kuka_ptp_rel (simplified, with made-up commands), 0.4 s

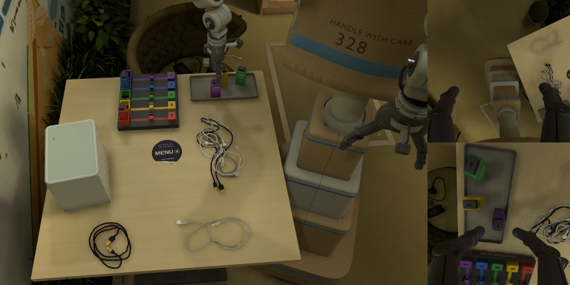R joints -2 86 -124 125 43 -31 40, -84 -438 116, 0 0 -100, 89 45 0, 44, tips 0 -31 146, 0 30 147. L joints 128 -4 -103 88 -76 39 -88, 345 37 456, 0 0 -100, 0 -100 0, 126, tips 0 75 146, 0 -74 147. Torso joints 630. Base. Camera 868 -156 1124, -55 -16 -82, -30 95 1

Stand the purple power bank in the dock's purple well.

R: PTP_REL {A1 0.81, A2 -5.71, A3 2.08, A4 -7.69, A5 -3.98, A6 -0.42, A7 8.69}
R: GRIP(29.3)
R: SET_thumb({thumb_x 0.0, thumb_y 5.3, thumb_z 0.0})
R: SET_index({index_x 0.0, index_y -4.9, index_z 0.0})
L: PTP_REL {A1 0.00, A2 0.04, A3 0.01, A4 0.05, A5 0.00, A6 -0.02, A7 0.01}
